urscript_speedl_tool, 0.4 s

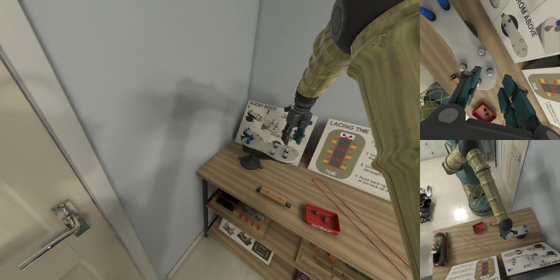R 387 438 652, 2 100 7, 100 -3 6, 46. Camera 672, 0 56 83, 100 0 0

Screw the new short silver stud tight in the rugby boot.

speedl(in_tool([-0.075, -0.020, -0.075, -0.20, 0.68, 0.00]), a=5)
rq_move(125)
